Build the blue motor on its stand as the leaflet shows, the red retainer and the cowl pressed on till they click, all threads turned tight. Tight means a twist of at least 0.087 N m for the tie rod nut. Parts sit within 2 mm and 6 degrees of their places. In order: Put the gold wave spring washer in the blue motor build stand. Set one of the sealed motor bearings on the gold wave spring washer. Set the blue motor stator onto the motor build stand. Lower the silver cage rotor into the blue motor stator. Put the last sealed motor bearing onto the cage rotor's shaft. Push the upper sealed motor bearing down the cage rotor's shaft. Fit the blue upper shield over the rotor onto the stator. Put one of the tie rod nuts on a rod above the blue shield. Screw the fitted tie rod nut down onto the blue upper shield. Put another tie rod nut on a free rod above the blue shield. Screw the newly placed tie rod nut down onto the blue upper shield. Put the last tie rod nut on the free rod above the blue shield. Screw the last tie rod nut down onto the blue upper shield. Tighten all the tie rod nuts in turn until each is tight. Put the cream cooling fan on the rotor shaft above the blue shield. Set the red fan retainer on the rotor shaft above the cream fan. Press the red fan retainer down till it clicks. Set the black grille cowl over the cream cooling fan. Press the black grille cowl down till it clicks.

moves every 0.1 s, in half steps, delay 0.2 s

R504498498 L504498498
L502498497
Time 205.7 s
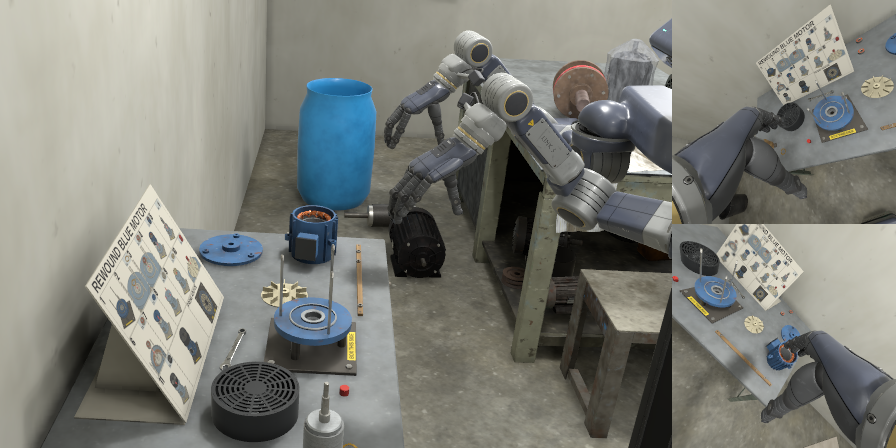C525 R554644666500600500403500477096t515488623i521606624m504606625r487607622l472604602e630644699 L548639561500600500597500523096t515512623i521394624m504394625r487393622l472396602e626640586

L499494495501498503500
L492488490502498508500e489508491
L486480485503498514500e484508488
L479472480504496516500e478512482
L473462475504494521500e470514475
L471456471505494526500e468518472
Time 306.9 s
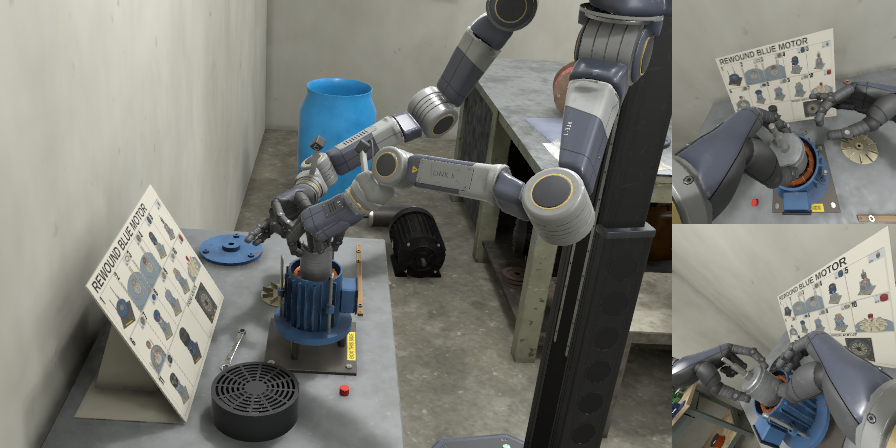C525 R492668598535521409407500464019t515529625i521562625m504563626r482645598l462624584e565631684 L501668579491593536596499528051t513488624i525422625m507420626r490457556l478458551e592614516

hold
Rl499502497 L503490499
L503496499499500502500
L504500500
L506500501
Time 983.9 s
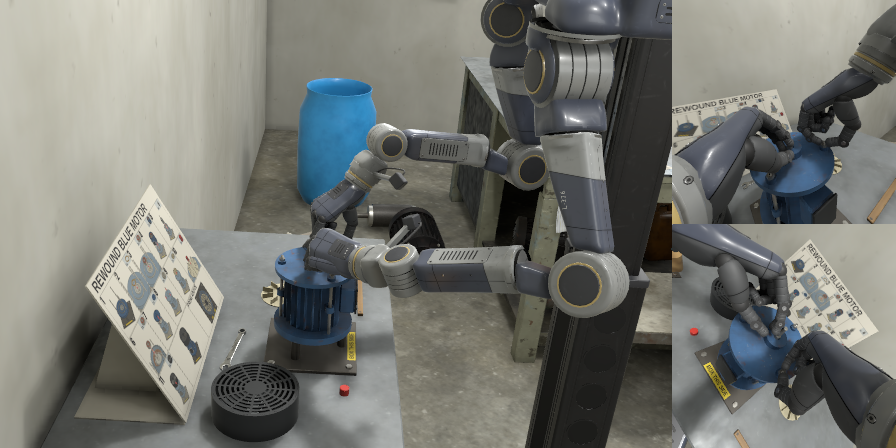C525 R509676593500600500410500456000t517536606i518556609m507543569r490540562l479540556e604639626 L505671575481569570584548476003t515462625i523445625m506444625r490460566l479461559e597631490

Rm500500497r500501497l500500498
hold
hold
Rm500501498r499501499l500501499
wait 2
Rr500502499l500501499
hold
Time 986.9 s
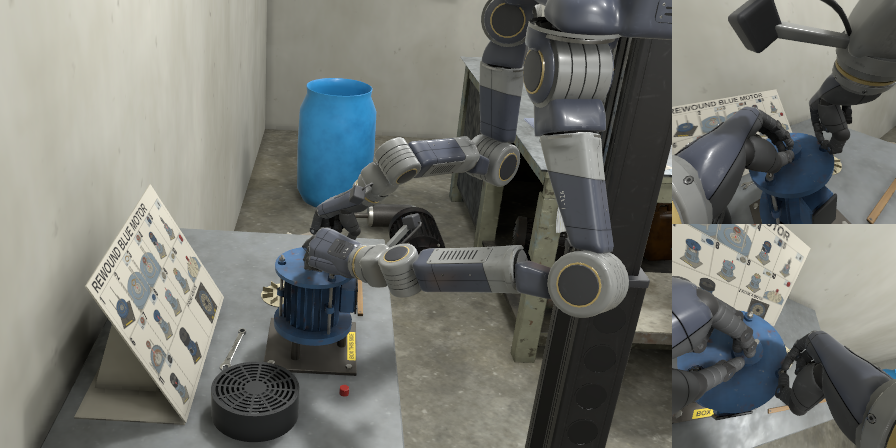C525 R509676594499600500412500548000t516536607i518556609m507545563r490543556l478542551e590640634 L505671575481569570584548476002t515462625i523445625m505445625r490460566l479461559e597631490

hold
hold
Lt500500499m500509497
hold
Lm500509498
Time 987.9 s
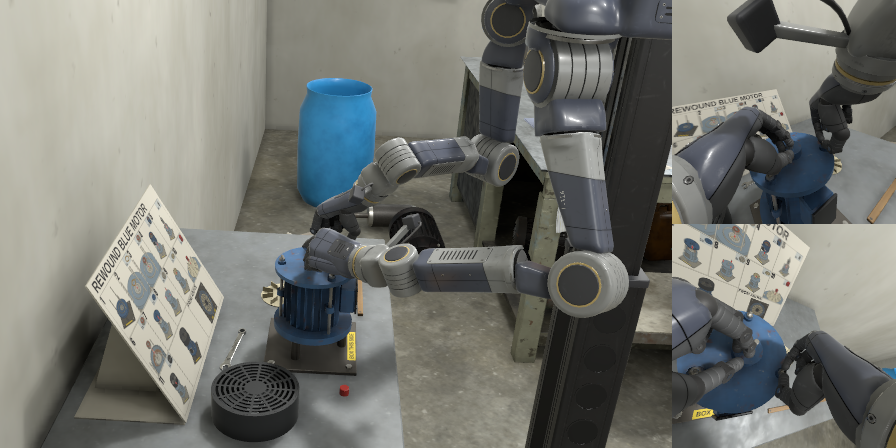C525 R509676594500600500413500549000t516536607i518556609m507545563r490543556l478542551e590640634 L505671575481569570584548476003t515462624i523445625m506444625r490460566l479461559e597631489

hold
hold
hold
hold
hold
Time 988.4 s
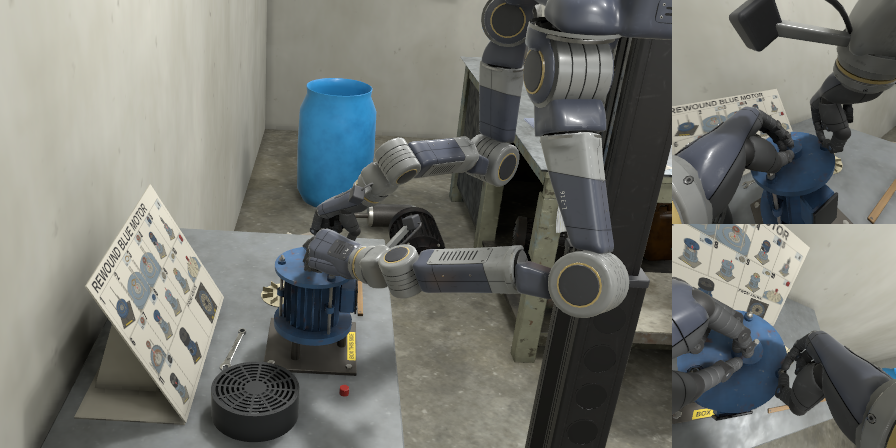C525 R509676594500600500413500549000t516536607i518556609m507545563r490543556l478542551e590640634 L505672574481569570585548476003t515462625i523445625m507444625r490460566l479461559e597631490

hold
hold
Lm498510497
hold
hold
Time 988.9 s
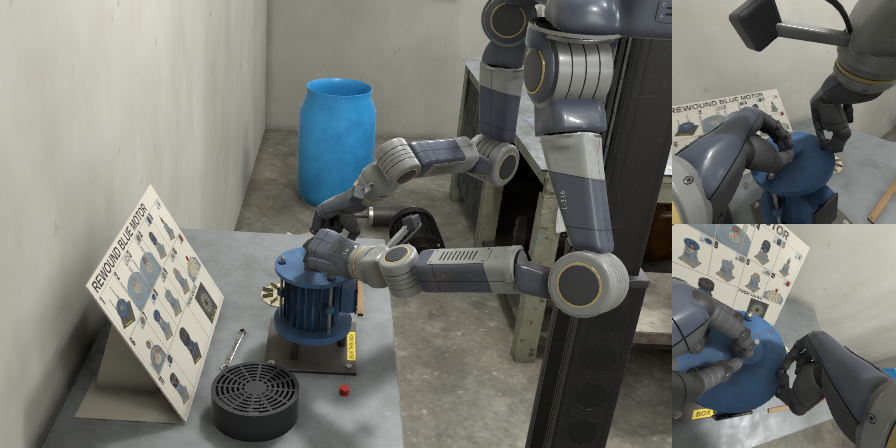C525 R509676594500600500413500549000t516536607i518556609m507545563r490543556l478542551e590640634 L505672575481569570585548476003t515462625i523445625m507444625r490460566l479461559e597631490

hold
hold
hold
Lm498511498
hold
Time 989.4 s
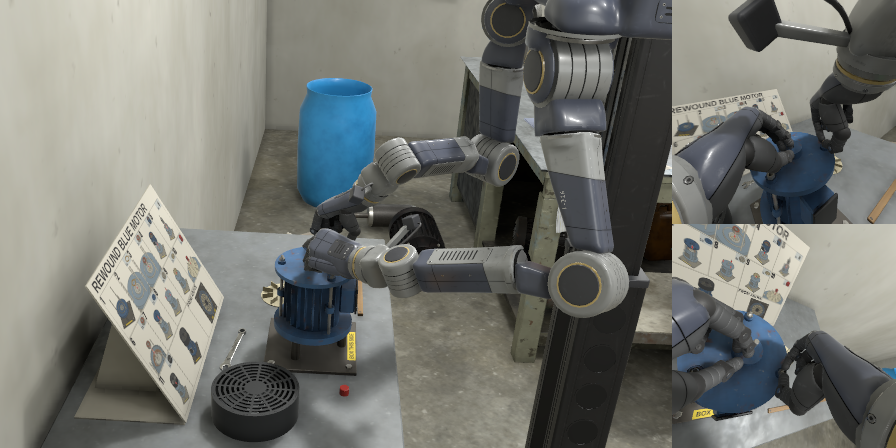C525 R509676594500600500413500549000t516536607i518556609m507545563r490543556l478542551e590640634 L505672575481569570585548476003t515462625i523445625m507444625r490460566l479461559e597631490

hold
hold
Lm499510497
R499500502
Lm499510496
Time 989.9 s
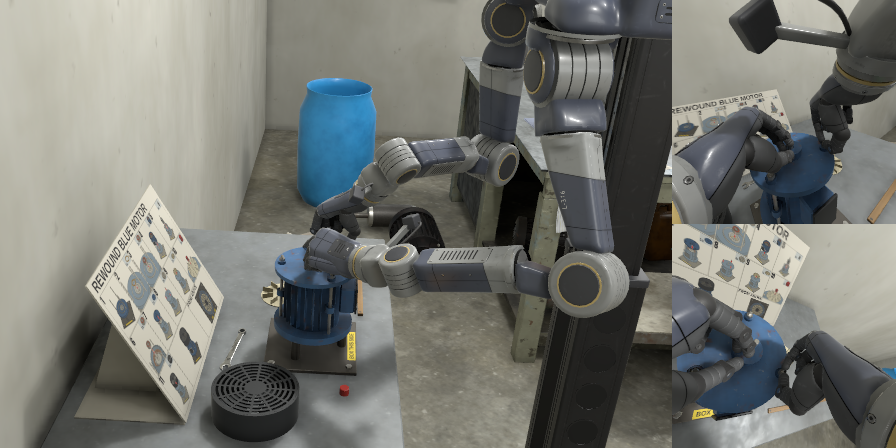C525 R509676594500600500413500549000t516536607i518556609m507545563r490543556l478542551e590640634 L505671575481569570584548476002t515462625i523445625m506444626r490460566l479461559e597631489

Rt506521485i505479484
hold
hold
Lm499510497
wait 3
Rt503512493i503488493
Rt500500499i500499500
Rt500498500i500501500
Rt500497500i500503500
Rt500495501i500505500
Rt500494501i499508500m500499503r500499502l500499501
Rt500497500i499506499m500499506r500497503l501498505
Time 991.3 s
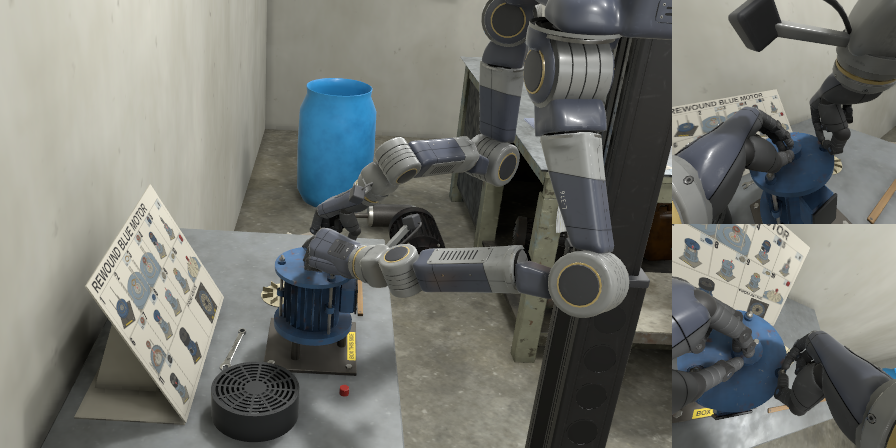C525 R509676594500600500413500548002t517534607i518557609m507545563r490543556l478542551e590640634 L505671575481569570584548476003t515462625i523445625m506444625r490460566l479461559e597631490

Rt501499499m500498507r500499505l500498503
Rm500500506r500499503l501498505
Rm500500505r500500502l500499504
Ri500499500m499501504r500501504l501499504
Rr500500504
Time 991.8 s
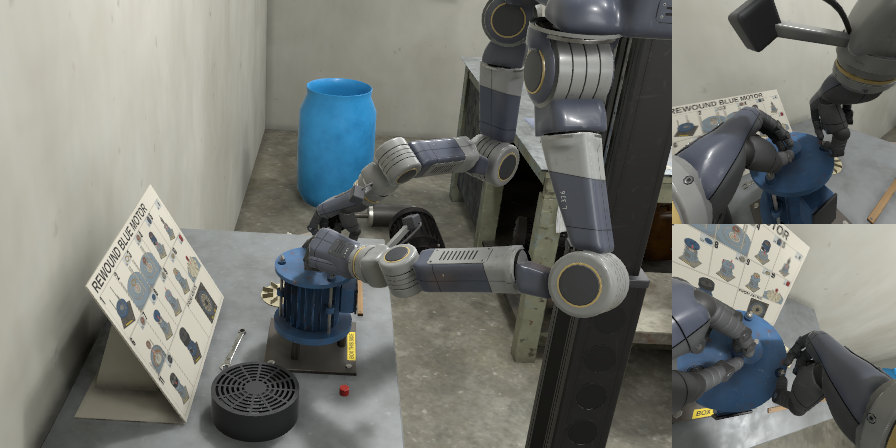C525 R509676594500600500413500548008t517530606i518564608m507543571r490541561l478539556e590640634 L505671575481569570584548476003t515462625i523445625m506444625r490460566l479461559e597631490

Rl501500502
Rm500500501
Rr500499501 Lm499510496
Rr500499501 L501528498
L501522498
Rr500500501 L501516498e484494484
L501512498e480490479
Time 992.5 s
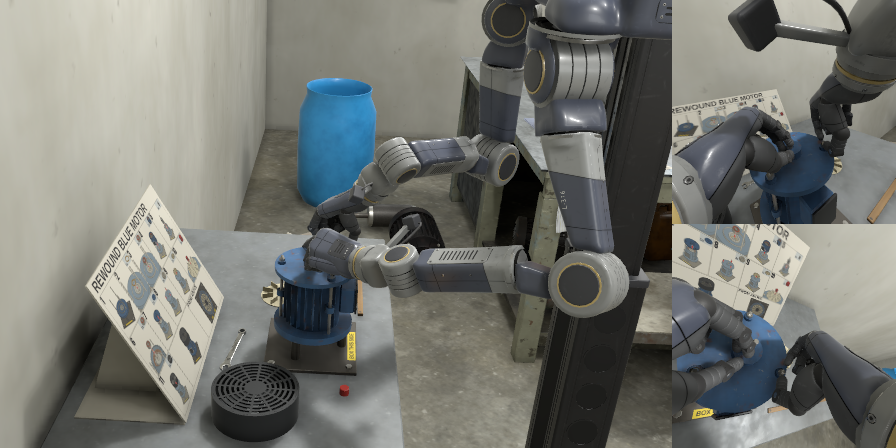C525 R509676594500600500413500549008t517530606i518564608m506543574r490541565l479539560e589640634 L505671575481569570584548476003t515462625i523445625m506444625r490460566l479461559e597631489

L501506498e484490484
L504502498e489492487
L504500498e492494490
Lm500506498e494498494
Lm501503499
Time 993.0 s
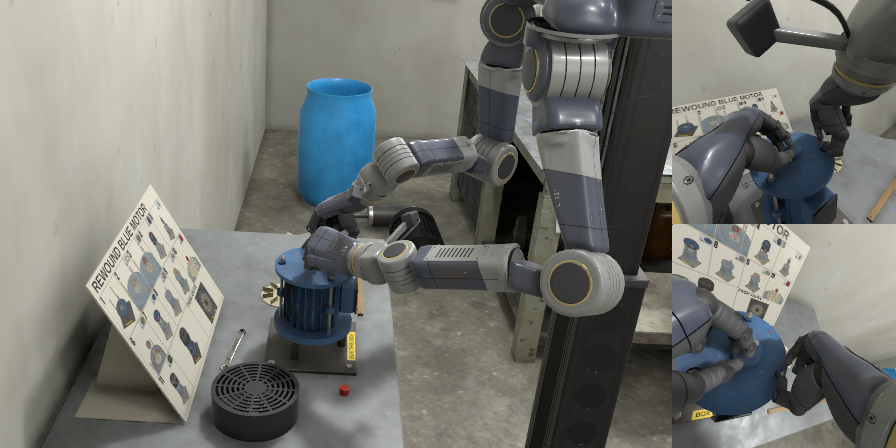C525 R509676594500600500413500549008t517530606i518564608m506543574r490540566l479539560e589640634 L505671575482570569585546475001t515462625i523445625m505448624r490460566l479461559e594629485

Lm501495502
R502500501 Lm501492503
hold
Lm500493503
Lm500493503
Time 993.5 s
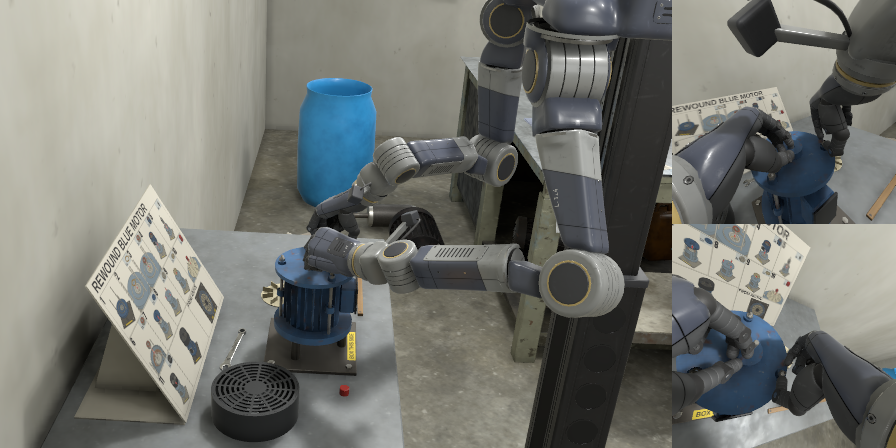C525 R509676594500600500413500549008t517530606i518564608m506543574r490540566l479539560e590640634 L505671574482571569585546475000t515462625i523445625m506451623r490460566l479461559e593629484

L501496503m500497501
L502478501m500500499
L503462495498502499500m500501499
L508466475492510498500
L511480451483520497500
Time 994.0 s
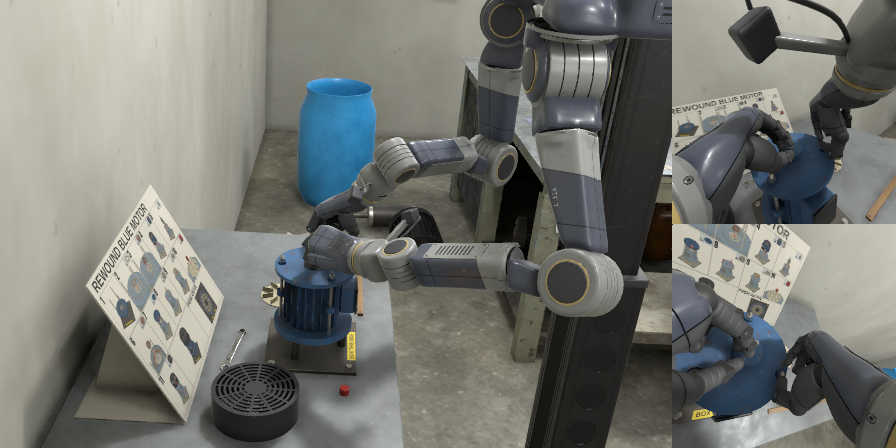C525 R509676594500600500413500549008t517530606i518564608m506543574r490540566l479539560e589640634 L505669575482571569586545475003t515462625i523445625m506443626r490460566l479461559e592627482

L513492428481524496500
L516498414483526497500
L517498405485526498500
L517490405484528500500e506438462
L512476409481532500500
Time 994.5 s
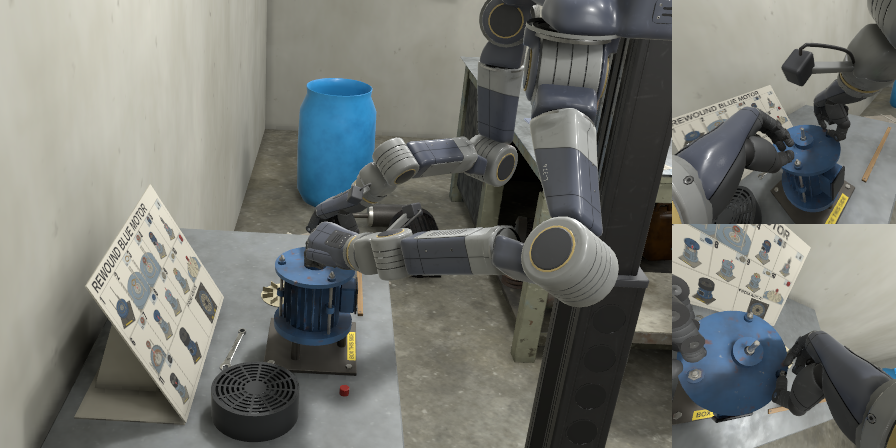C525 R508677594500600500413500548008t517530606i518564608m506543574r490540566l479539560e590640634 L508665559496580560581538455003t515462625i523445625m506444625r490460566l479461559e581609463

L505464417478534501500
L494446431477538503500
L486426450476542505500e445410479
L479414473475540506500e433404488
L471408494476538509500e431408498
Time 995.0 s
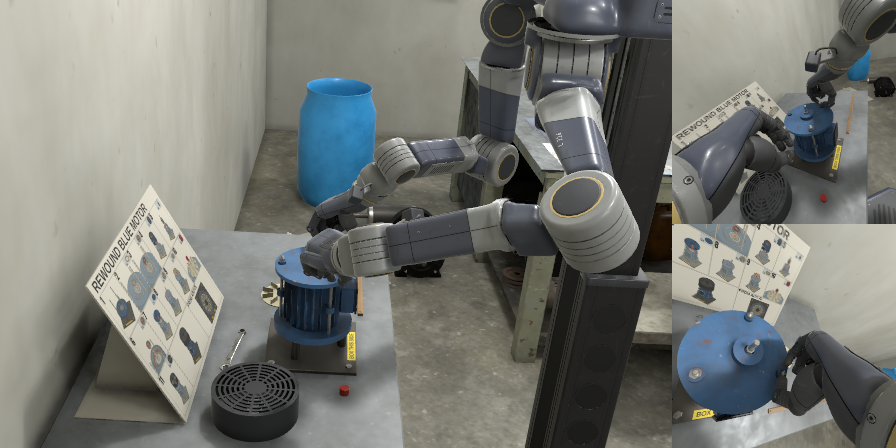C525 R509677594500600500413500549008t517530606i518564608m506543574r490540566l479539560e590640634 L510657534511589543562528426003t515462625i523445625m506444625r490460566l479461559e579589454

L466406510477536512500e431418510
Re500496500 L463410515477532514500e436422518
L464420509477528519500e447424522
L468430502477524519500
L479446499481516516500
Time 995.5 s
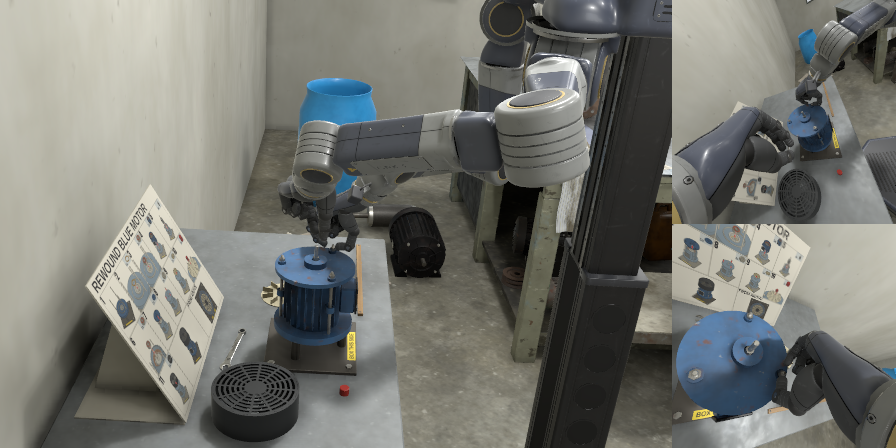C525 R509676594500600500413500549008t517530606i518564608m506543574r490540566l479539560e590640634 L502633530513598517529512405003t515462625i523445625m506444625r490460566l479461559e560564454

L489464498488510512500
L496480500493506508500
L499488502
L501494503499500502500
hold
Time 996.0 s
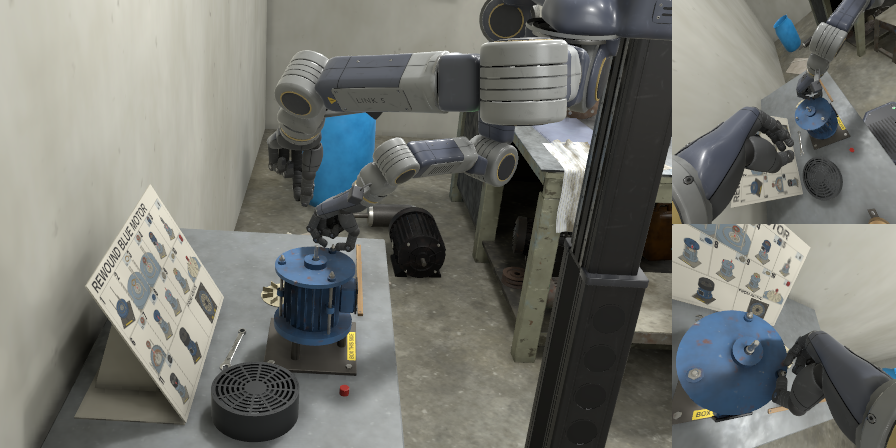C525 R509677594500600500413500549008t517530606i518564608m506543574r490540566l479539560e590640634 L495620529501600500514500401003t515462625i523445625m506444625r490460566l479461559e555552458

hold
L503500502
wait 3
L504498505
hold
hold
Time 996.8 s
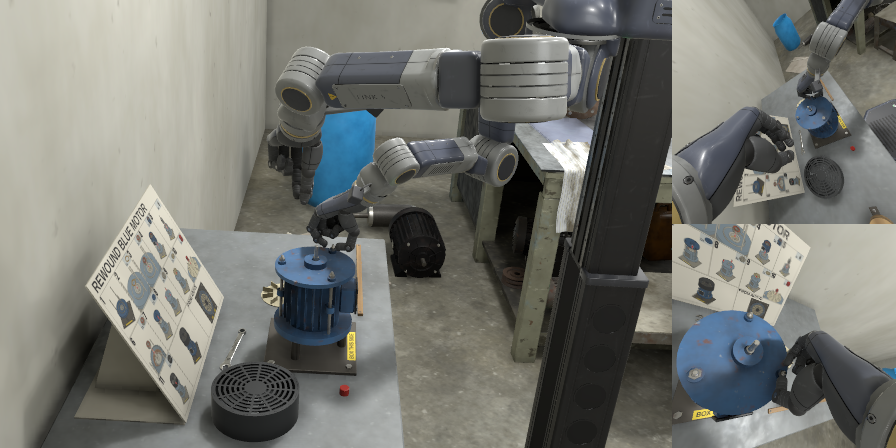C525 R509677594500600500413500549008t517530606i518564608m506543574r490540566l479539560e590640634 L495619529500600500514500401003t515462625i523445625m506444625r490460566l479461559e556552458

hold
R502478501500496500500i500500499
R497458498500490500500
R477450491500474500500
R461450484500458500500 L502500501
R451460480500448500500
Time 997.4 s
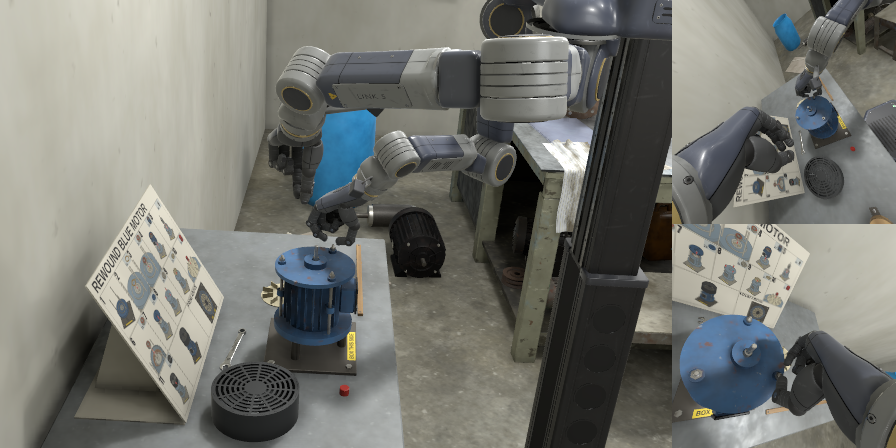C525 R508672593500600500411500545008t517530606i518564607m506543574r490540566l479539560e588640634 L495619530500600500514500401003t515462625i523445625m506444625r490460566l479461559e556552458

R451474480500446500500
R454488480498446499500
R458500480497446501500e461488526
R462512477499446502500e463486527
R465522477499448502500
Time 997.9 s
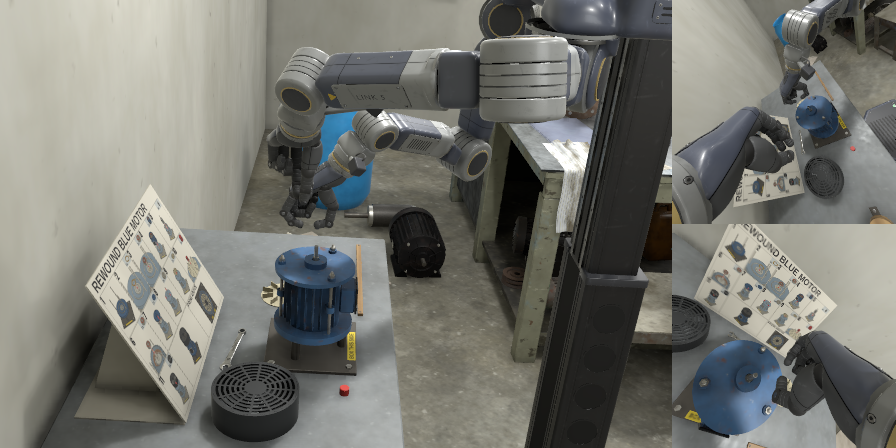C525 R496663587501600501400501500008t517530606i518564607m506543574r490540566l479539560e575639639 L495619529500600500514500401003t515462625i523445625m506444625r490460566l479461559e556552458

R468530479497452501500
R475534480497458501500
R485532486500470500500
R494528494500482500500 L503498502
R501520498
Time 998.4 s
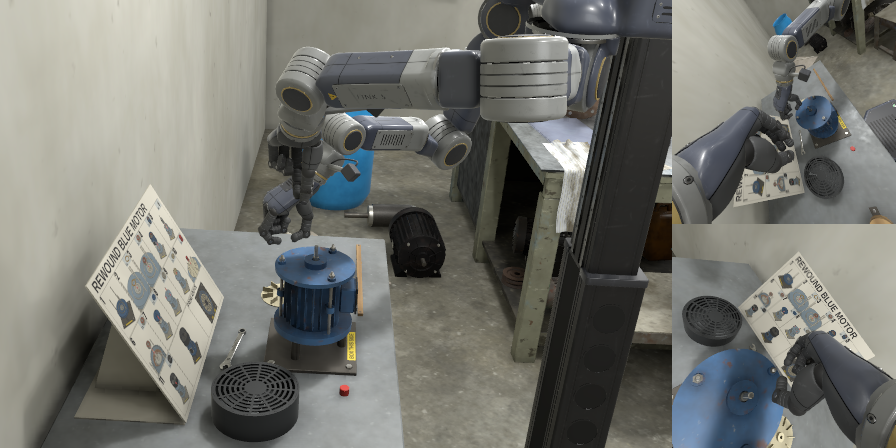C525 R486670581500600500411500455008t517530606i518564607m506543574r490540566l479539560e566635645 L495619530500600500514500401003t515462625i523445625m506444625r490460566l479461559e556552457

R502510501499498502500
R503504502
hold
hold
hold
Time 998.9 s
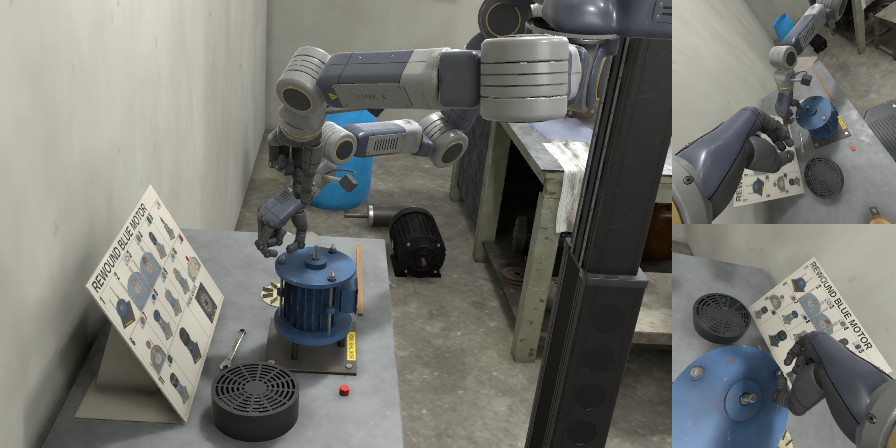C525 R485674580500600500415500447008t517530606i518564607m506543574r490540566l479539560e565635645 L496619530500600500514500401003t515462625i523445625m506444625r490460566l479461559e556552457

hold
hold
R506498501
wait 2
R503498502
hold
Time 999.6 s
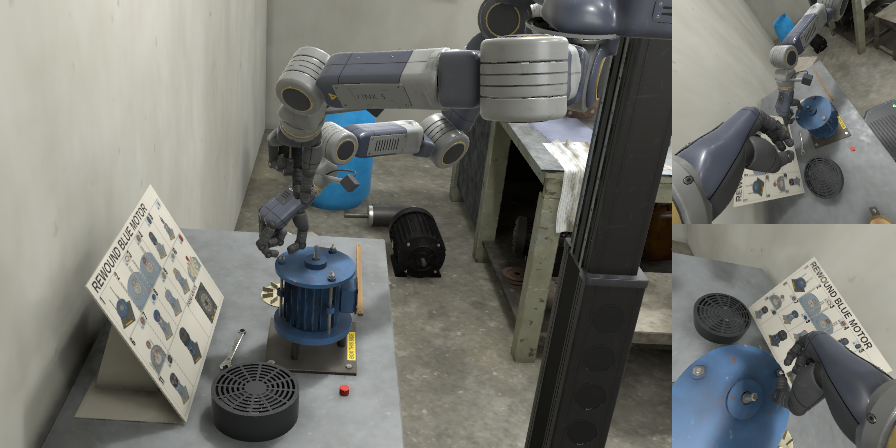C525 R485674580500600500415500447008t517530606i518564607m506543574r490540566l479539560e565635645 L495619530500600500514500401003t515462625i523445625m506444625r490460566l479461559e556552457

hold
R502502501498498499500
R499508502
R498510503500498500500
R499510502
R499506502
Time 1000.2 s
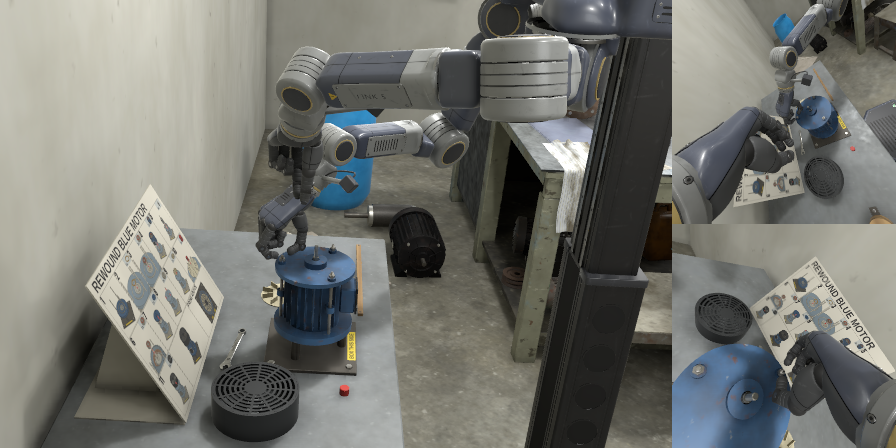C525 R485675580500600500416500446008t517530606i518564607m506543574r490540566l479539560e565635645 L495619530500600500514500401003t515462625i523445625m506444625r490460566l479461559e556552457

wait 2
Rt500501500i500499500
Rt500505500i500496500
hold
Ri500495500
Ri501495500
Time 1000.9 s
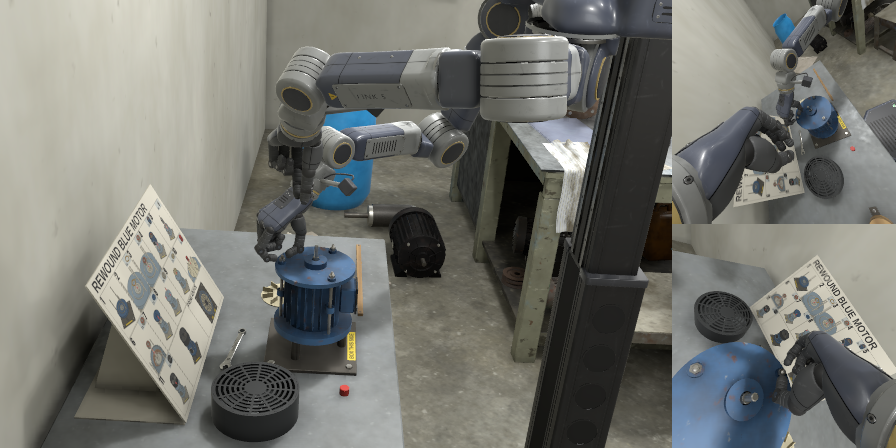C525 R484677580500600500416500446007t517531606i518563607m506543574r490540566l479539560e565635645 L495619530500600500514500401003t515462625i523445625m506444625r490460566l479461559e556552457

Rt500501500i501495500
Rt500496500i501495500
Rt500496500i500495500
Rt500499500i500499500
R503500502t501507497i501495496m500500499r500500499l500500499
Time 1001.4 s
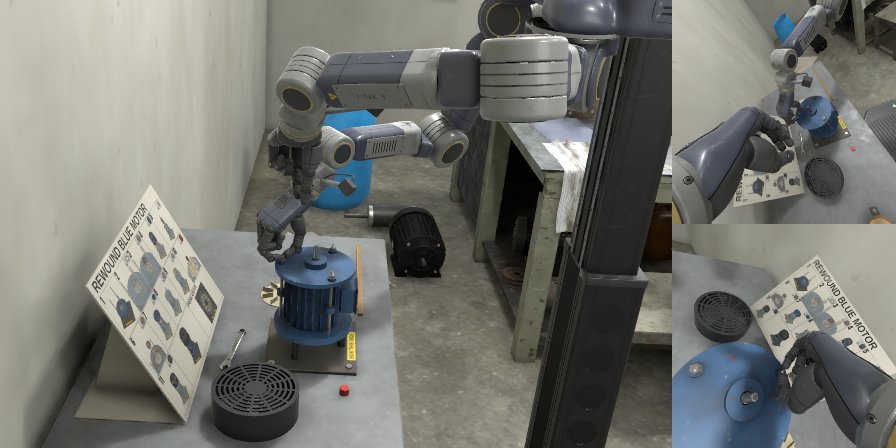C525 R484677580500600500416500446000t517535606i519556608m506543574r490540566l479539560e565635645 L495619530500600500514500401003t515462625i523445625m506444625r490460566l479461559e556552457

Rt502515493i503489492m500500497r500500497l500500497
Rt503520489i504483487
Ri504482487m500500497r500500497
Rt503520488i505481486m500500497r500500497l501501497
Rm500500497
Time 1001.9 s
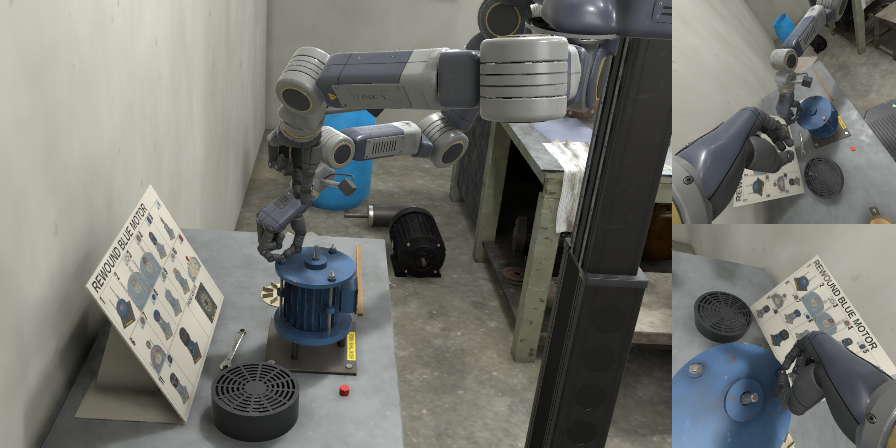C525 R484677580500600500416500446000t518535606i519556608m506543572r490540564l479539557e565635645 L495619529500600500514500401003t515462625i523445625m506444625r490460566l479461559e556552457

Rm500500497r500500497
Rm500500497r500500497l500500498
hold
Rm500500497r500501497l500500498
hold
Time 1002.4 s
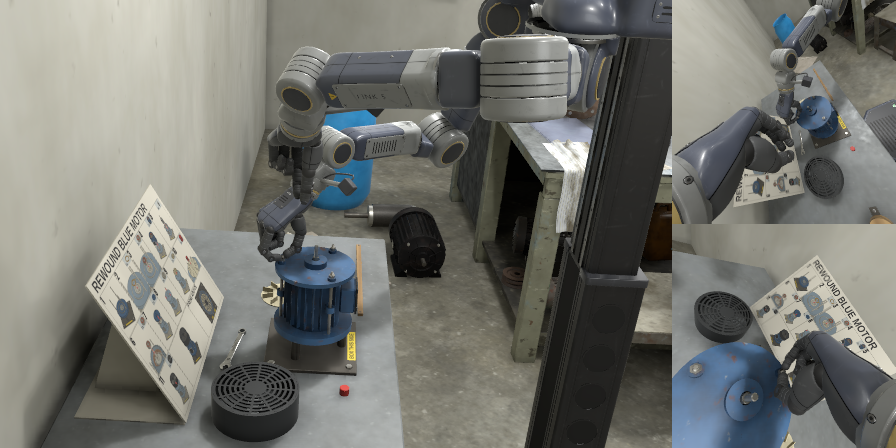C525 R484677580500600500416500446000t518536606i518556608m506543567r490540560l479540554e565635645 L495619530500600500514500401003t515462625i523445625m506444625r490460566l479461559e556552457

hold
Rm500501498r499501499l500501499
hold
hold
Rm500501499r500501499l500501499
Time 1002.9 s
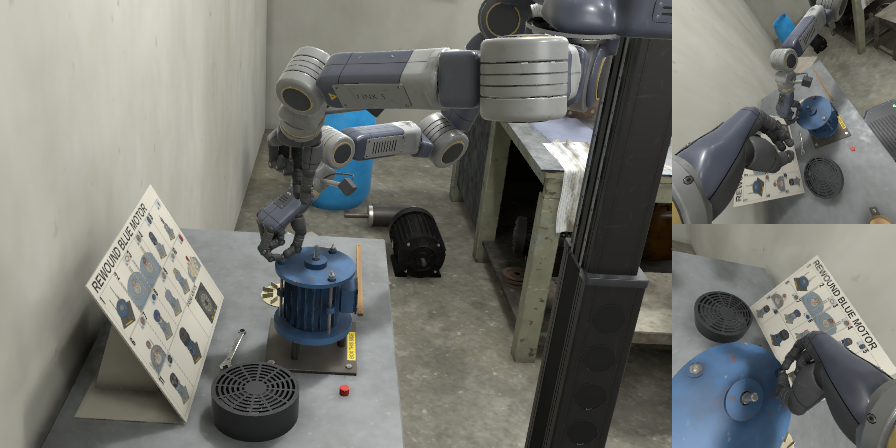C525 R484677580500600500416500446000t518536606i518556608m506544564r490541557l479540552e565635645 L495619530500600500514500401003t515462625i523445625m506444625r490460566l479461559e556552457

hold
hold
hold
hold
hold
